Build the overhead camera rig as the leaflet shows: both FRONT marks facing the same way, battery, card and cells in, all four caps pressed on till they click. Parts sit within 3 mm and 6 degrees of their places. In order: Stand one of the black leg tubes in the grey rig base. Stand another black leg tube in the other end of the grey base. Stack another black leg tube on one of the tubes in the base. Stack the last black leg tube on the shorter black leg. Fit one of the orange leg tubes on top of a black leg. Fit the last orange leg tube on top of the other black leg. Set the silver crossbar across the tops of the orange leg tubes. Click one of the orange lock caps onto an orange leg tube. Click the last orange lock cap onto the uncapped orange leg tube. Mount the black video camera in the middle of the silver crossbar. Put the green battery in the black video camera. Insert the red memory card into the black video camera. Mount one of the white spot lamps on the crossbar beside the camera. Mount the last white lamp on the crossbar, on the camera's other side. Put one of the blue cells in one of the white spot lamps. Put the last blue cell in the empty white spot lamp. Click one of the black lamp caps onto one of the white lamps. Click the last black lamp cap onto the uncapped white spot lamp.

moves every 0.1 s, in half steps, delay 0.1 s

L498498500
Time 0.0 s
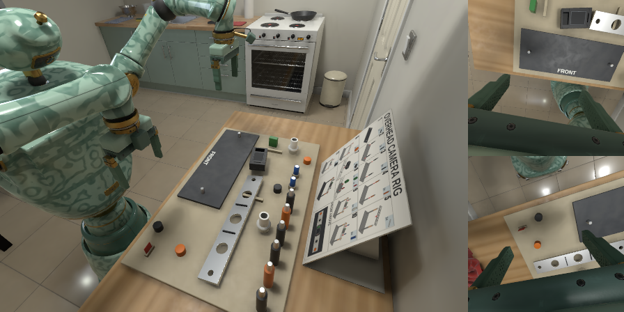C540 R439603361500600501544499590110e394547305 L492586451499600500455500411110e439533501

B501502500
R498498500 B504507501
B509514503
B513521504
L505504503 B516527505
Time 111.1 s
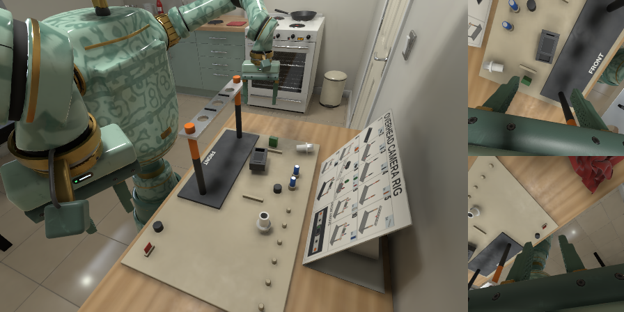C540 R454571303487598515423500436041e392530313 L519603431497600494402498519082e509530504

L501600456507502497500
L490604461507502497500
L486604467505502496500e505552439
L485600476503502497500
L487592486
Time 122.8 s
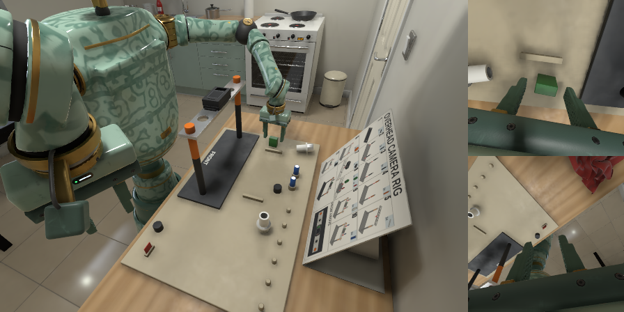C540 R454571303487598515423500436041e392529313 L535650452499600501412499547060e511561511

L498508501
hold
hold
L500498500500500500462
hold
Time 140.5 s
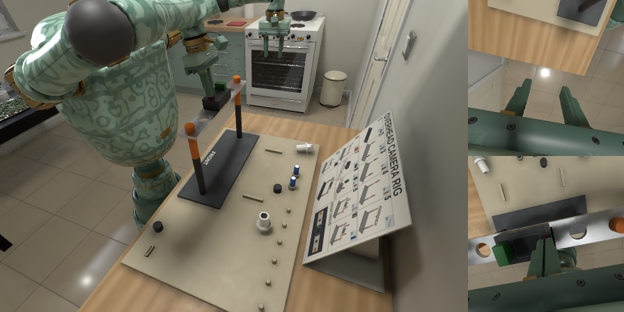C540 R481582417515599495463501407001e450522352 L537583501499600501407499538046e488537553

R499518498
R500516500
R500518500
R502500499500500500500
hold
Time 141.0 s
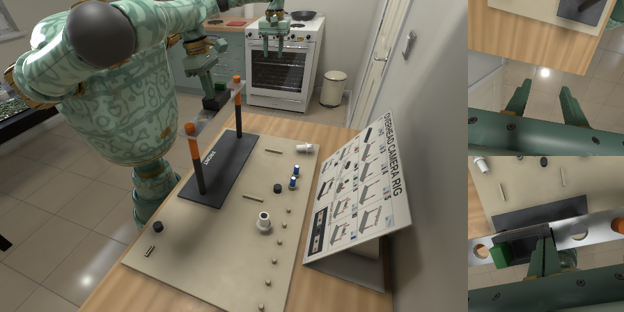C540 R481583417516599495463501407001e451523352 L537583501499600501407499538046e488537553

R500500500
hold
hold
hold
R500500500500500500513
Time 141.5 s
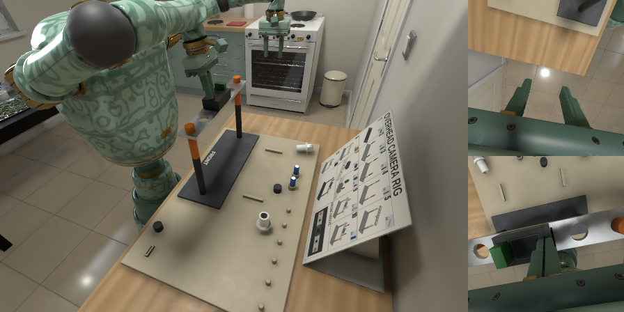C540 R481583417516599495463501407001e450523352 L537583501499600501407499538046e488537553

hold
hold
hold
L500500500500500500508
R497488497 L497506484498494501500
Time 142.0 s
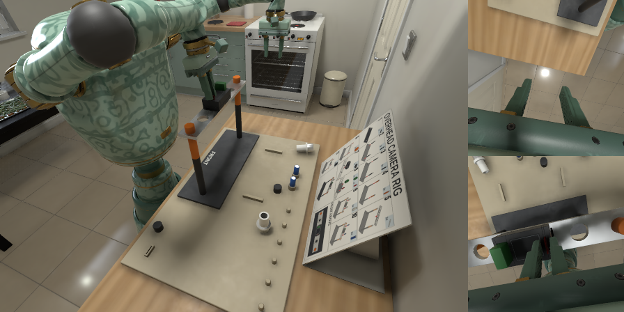C540 R481583417516599495463501407014e450523352 L537583501499600501407499538046e488537553

R497472493 L493514464494484502500
R491468469 L494526446492476501500
R483472440500504500500 L497538436490468502500
R476480412501508502500 L499544435488464503500
R473484396502510504500 L501546441486462502500
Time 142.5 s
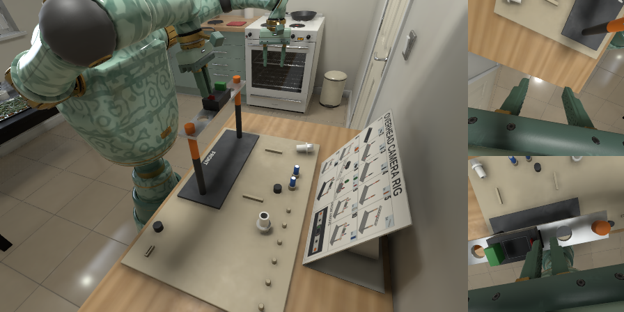C540 R478576406515599495460501408014e442520342 L537591488498600494401499516054e493537548

R471488391502512504500 L503544446485462500500
R471490391500514504500 L508542451485462500500
R473492390500516504500 L509542455486462497500
R477494388500518504500 L512542456486462497500
R476496386502518504500 L512542458486462497500
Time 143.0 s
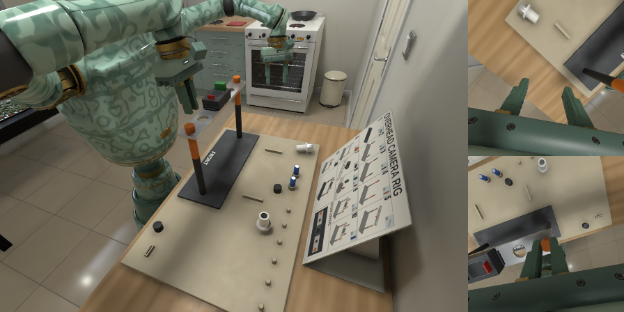C540 R472574380512599494450501413014e425522326 L538602476502598482401499484054e496540545

R476496386502518504500 L513540460485462495500e509508490
R476496388500518504500 L516538461487462495500
R476494388500518504500 L517538464489464494500
R478494388501518502500 L520540465488464492500
R478496388501518502500 L521538463488462492500
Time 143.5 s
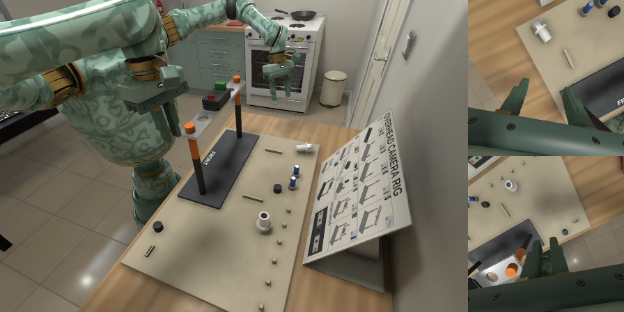C540 R465573347508600495436501423014e399528314 L543614464515595474414499449054e500543540

R476496388500516504500 L521536463488462492500
R478494386500516504500 L525538466487462490500
R478492388501514502500 L526540465489462489500
R478492388501514502500 L526538465491462489500
R478492392499512503500 L528538464491462489500
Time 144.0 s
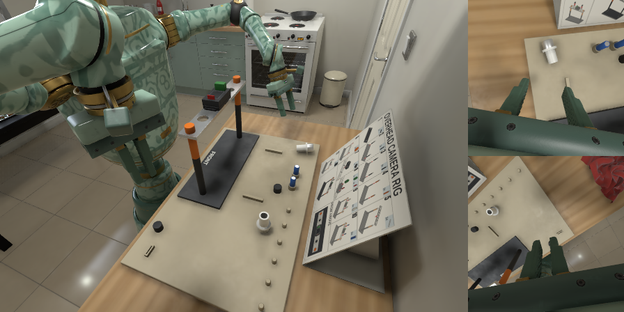C540 R459572321505600497427501432014e388532312 L549623455530591472434499425054e504547533

R482492401499510503500 L532538463493462488500
R486494426 L534540462493462488500e523522440
R491496454 L536542461495462487500e521526432
R494498476 L536546461495464487500e518536429
R499498492 L536548461495466487500e514542425
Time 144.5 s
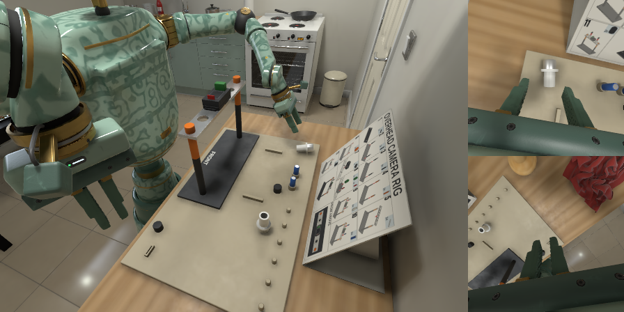C540 R455571302503600497423501436014e384534311 L557634445547586481463499407054e510553518

L525544472498474490500
R500498500 L513532486499484492500
L507518497500492496500
L503504503499496498500
hold
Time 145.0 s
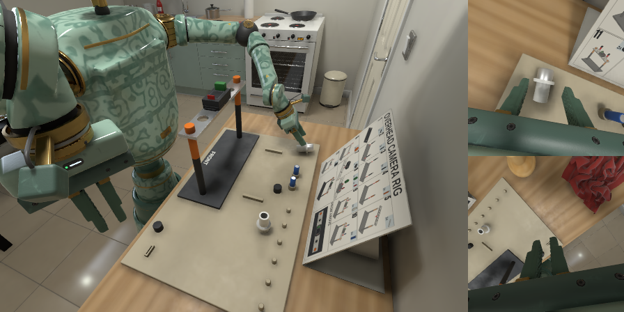C540 R455571301503600496423500436014e384533311 L562643440555583488480499402054e512561506

hold
L500518500503500501500
L499536503504500505500
L499542503
L501538502
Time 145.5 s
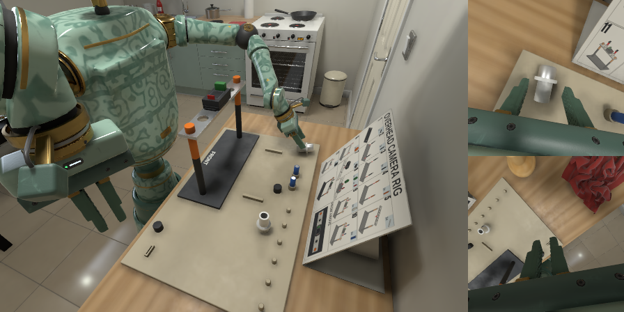C540 R455571301503600496423500436014e384533311 L562649440553584489480500402054e511564504

L498530501
L498522501
L500512500
hold
hold
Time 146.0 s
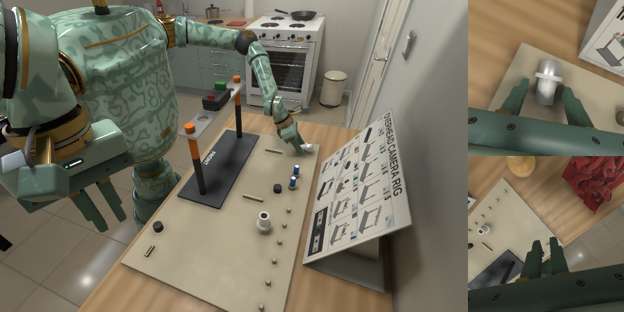C540 R455571301503600496423500436014e384533311 L562655440553584489480500402054e511568502

L498498501500500500462
hold
hold
hold
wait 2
L498474501502498504500
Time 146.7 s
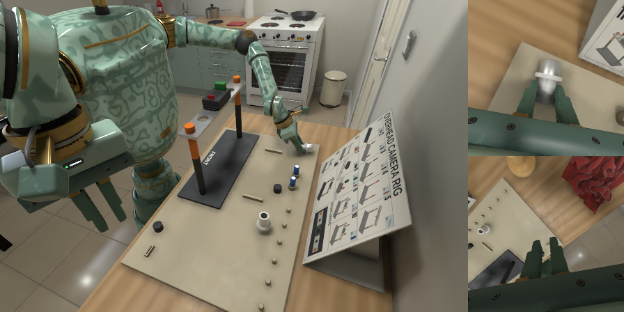C540 R455571301503600496423500436014e384533311 L562655440553584489480500402027e511568502

L492448501502494510500e508458503
L481428502504486520500
L468422503505482528500
L461424501503480533500
L456430504502478536500
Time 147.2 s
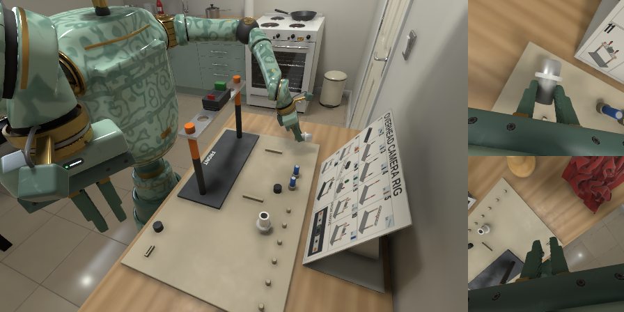C540 R455571301503600496423500436014e384534311 L557639441540591496490501401027e512558503

L453438502501478534500
L452442501501480534500
L452446499500480535500
L451446497498478536500
L452450499497478534500
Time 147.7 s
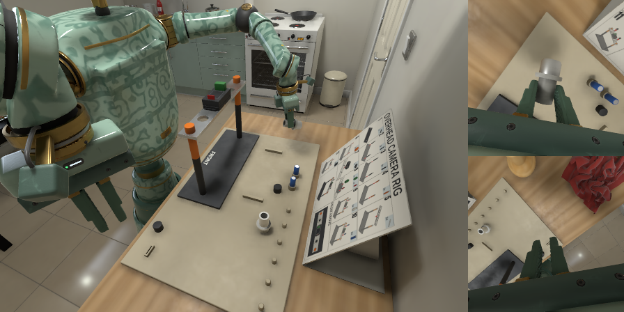C540 R455571301503600496423500436014e384534311 L544623441508600501511501401027e512546503

L452450499494478533500
L452450499493478534500
L453450496493478534500
L453450496491480534500
L455450495490480533500
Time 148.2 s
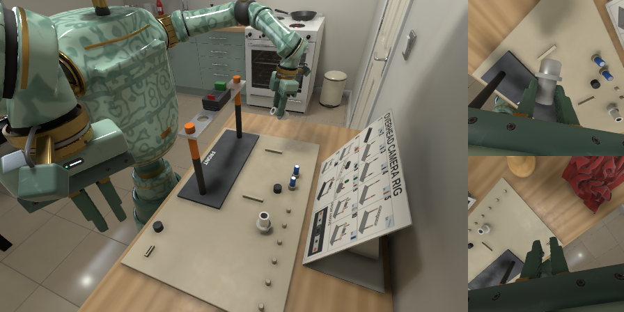C540 R455571301503600496423500436014e384534311 L532610440479598494529500404027e511541506

L455450497488478533500
L455450497488478533500
L457448496485478532500
L455448497485480530500e493508540
L455448497485480530500e494530546
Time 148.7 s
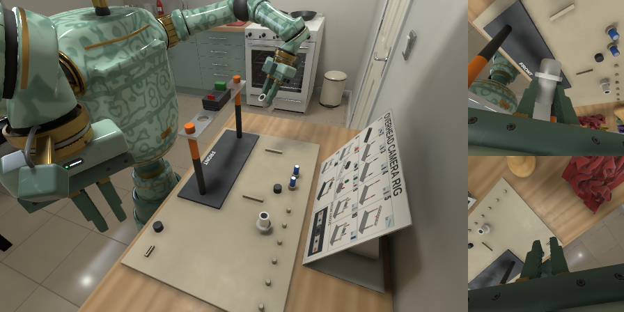C540 R455571301503600496423500436014e384534311 L521597439455586476547500412027e510540514

L456446499483480531500e493558551
L455446502482478529500e491582551
L457446505481478528500e486588549
L455446511479480528500e481584547
L452446514477480527500e473578548
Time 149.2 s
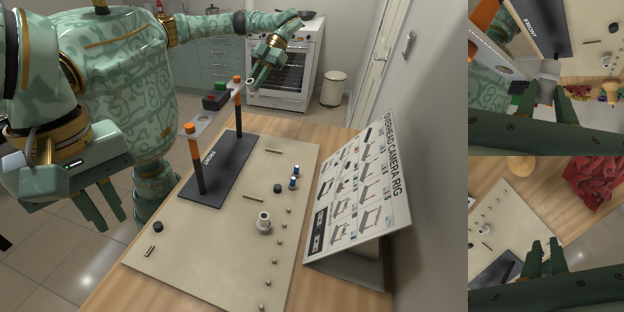C540 R455571301503600496423500436014e384534311 L509582440442567453563500422027e507559527

L447454525476480525500e462570559
L442462533478480525500e452556570
L442486538477482523500e442542579
L448506537478484520500e437532577
L464518528484488513500e448520557
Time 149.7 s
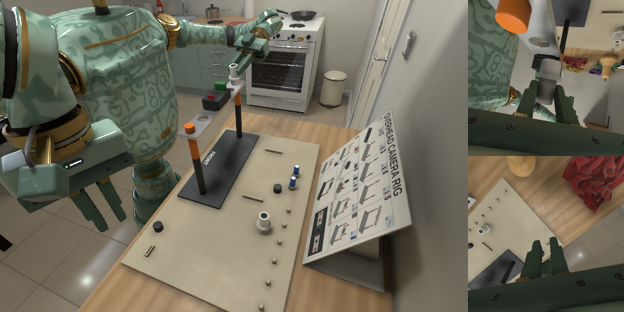C540 R455571301503600496423500436014e384534311 L496576447441546433575500434027e497571542

L482518514492494508500
L493512503497498503500
hold
hold
hold
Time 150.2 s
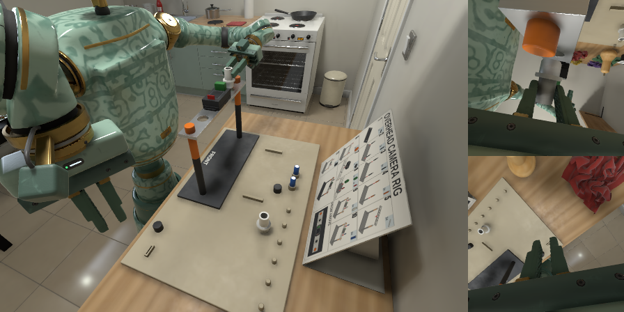C540 R455571301503600496423500436014e384533311 L493579449442539428578501437027e489574550

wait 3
L500502500
L499506503
L499510503499500498500
L498510501
L498510501
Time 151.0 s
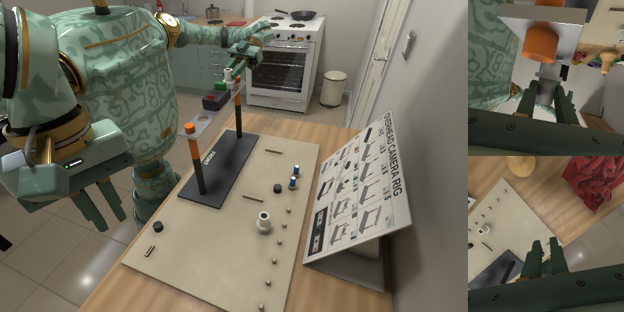C540 R455571301503600496423500436014e384533311 L493580450442539428578500437027e489574550

L500510500
L500508500
L500508500
L498510501
L498510501
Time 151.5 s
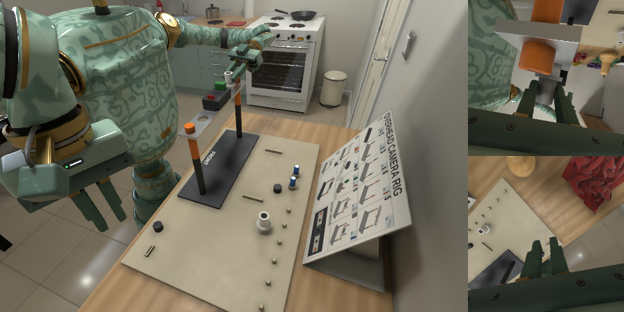C540 R455571301503600496423500436014e384533311 L493583450442539428578500437027e488575550

L500510500
L500510500
L500510500
L498508501
L498508501
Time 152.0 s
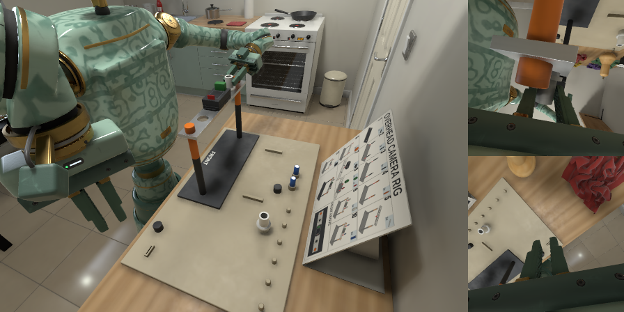C540 R455571301503600496423500436014e384533311 L493586450442539428578500438027e488576551

L498510501
L500508500
hold
L500500500
hold
hold
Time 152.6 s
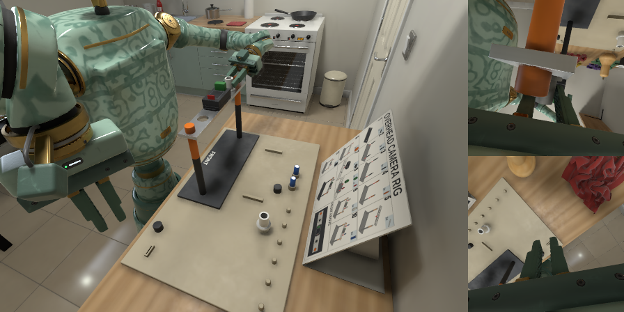C540 R455571301503600496423500436014e384533311 L493587450442539428578500438027e488576551

hold
hold
hold
L500500500500500500513
hold
R501500502500500500540 L498498501
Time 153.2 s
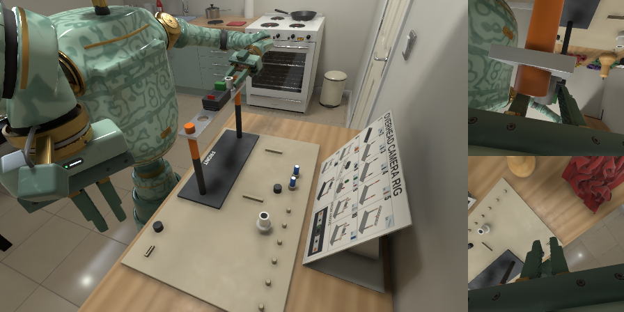C540 R455571301503600496423500436014e384533311 L493587450442539428578500437040e488576550

R511512511500498500500 L498484501
R525530524500496500500 L498466501
R544550538500492500500 L503448497503500497500
R557564547501488502500 L505440491505500496500
R565572555503486501500 L518452477508500492500
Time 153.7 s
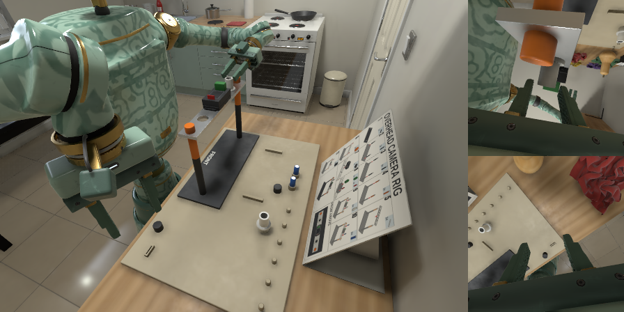C540 R464581308502600496427499432054e391535311 L493578449443541429578500438040e491573549

R565574557502484499500 L533472464513500490500
R565574557502484499500 L549502473516500487500
R563574556502484499500 L561526491519500483500
R564572558503482501500 L568546521523500482500
R564572558503482501500 L566552548527500478500
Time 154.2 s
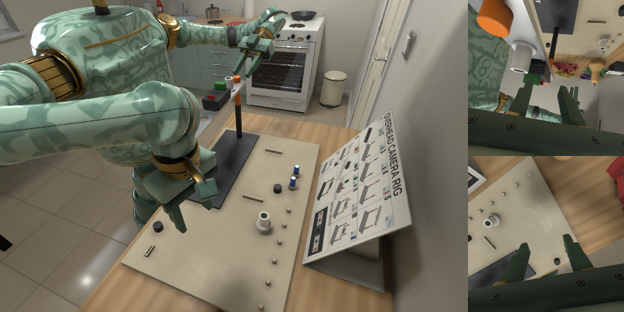C540 R479598321502600498436500423054e405539312 L505578444448556436578500437040e499571539

R565572557502482499500 L559552568528500475500
R565572555502482499500 L554546575529500477500
R564572558500482500500 L550542581529500477500
R565572557500482500500 L547536586529500477500
R565572555502482499500 L546532593529500477500
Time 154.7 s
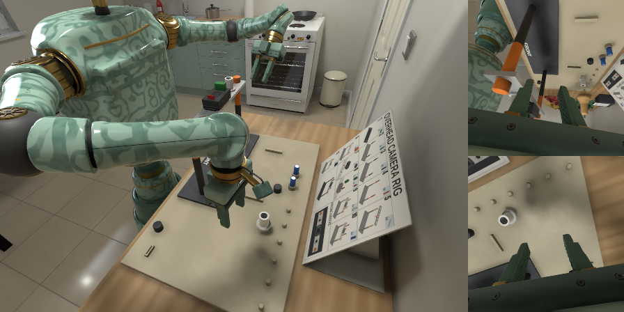C540 R498620337500600500451500413054e430550321 L521592465464582456577500437040e497565544

R565572555502484499500 L547530600529500477500
R561568552499486498500 L545526600524500479500e478492529
R557560547499490498500 L540520600520500485500e479494526
R542544537499492498500 L535516592513500490500e480496524
R525528522 L528510575
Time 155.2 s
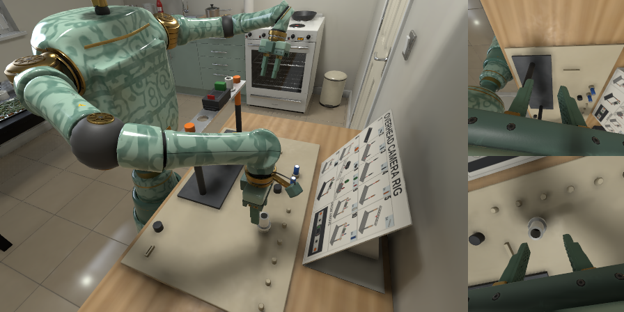C540 R513636350499600501461500408054e446561336 L533598491478594473577500437040e491562551

R512512508 L518508553
L509506531
R500500500 L504504514
hold
hold
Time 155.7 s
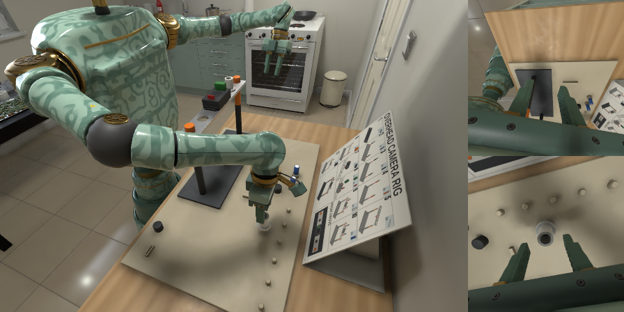C540 R514638351500600500462500408054e447562338 L536600499478594473577500437040e489562554

hold
hold
hold
R499498498
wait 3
R500516500
R500532500
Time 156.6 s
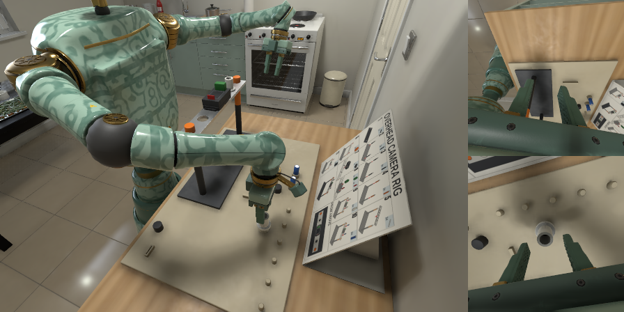C540 R514638351500600500462500408054e447562337 L536600499478594473577500437040e489562554

R498540501
R500536500
R500530500
R500522500
R498512501
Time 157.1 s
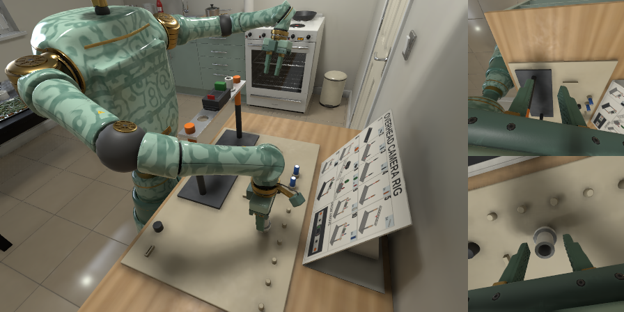C540 R514647351500600500461500408054e448567340 L536600499478594473577500437040e489562554

hold
hold
R500498500
R500498500498498501462
hold
R500498500500500500500
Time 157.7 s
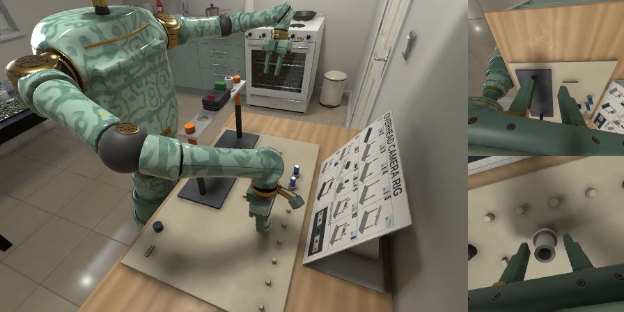C540 R514649351500600500462500408050e448568340 L536600499478594473577500437040e489562554

hold
hold
R498500501
hold
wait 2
R495474504500498500500
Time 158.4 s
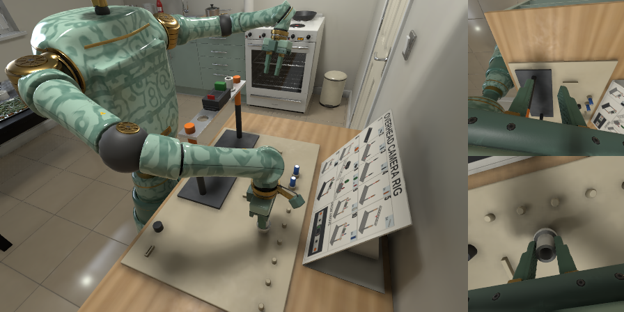C540 R514649351500600500462500407027e448568340 L536600499478594473577500437040e489562554

R491446510500496500500
R482420525500492500500
R471408540500488500500
R465402550501486502500
R464402554501484502500
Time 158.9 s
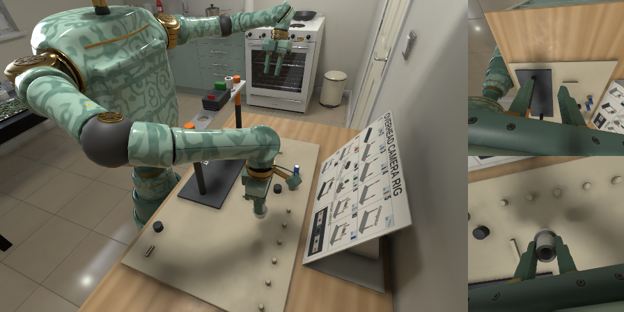C540 R510631357501600499469499405027e444555334 L536600499478594473577500437040e489562554

R465402556501482502500
R463404557501482502500
R463404555501480502500e492434501
R461406556500480500500
R460408558500480500500
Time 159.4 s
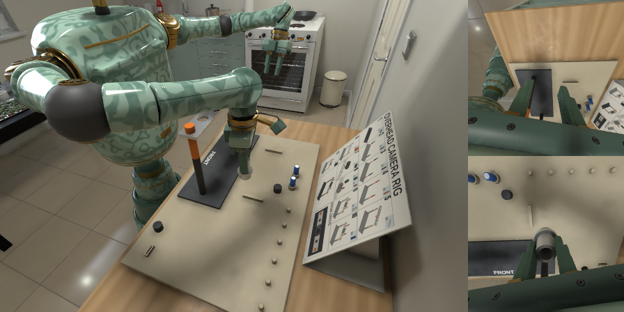C540 R501606372501600499485500401027e442539333 L536600499478594473577500436040e489562554

R457410562501480502500
R453412563501480502500
R449416565501480502500
R442426568501482502500
R437436572502484499500
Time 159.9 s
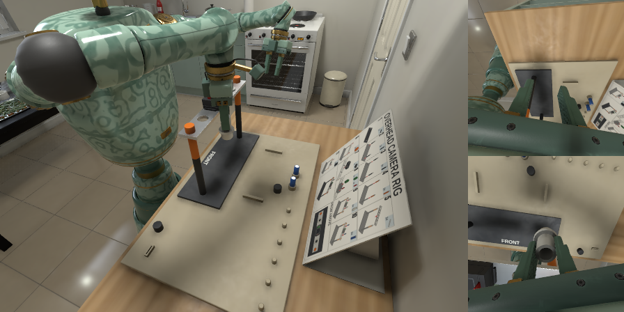C540 R491585386501600499501499400027e440528335 L536600499478594473577500437040e489562554

R434462569502486499500
R434488560501488502500
R454510539501492502500
R474518522
R489514509503498501500
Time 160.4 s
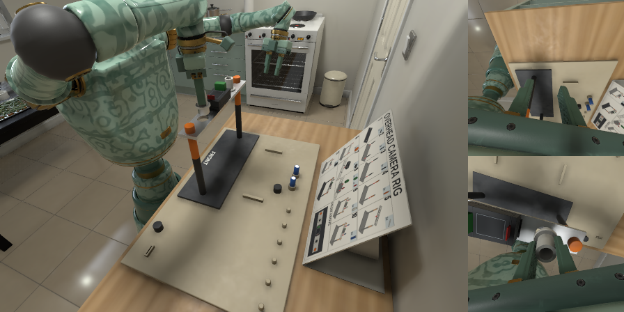C540 R475578402502600500513499401027e441523339 L536600499478594473577500437040e489562554

hold
hold
R500498500
hold
hold
hold
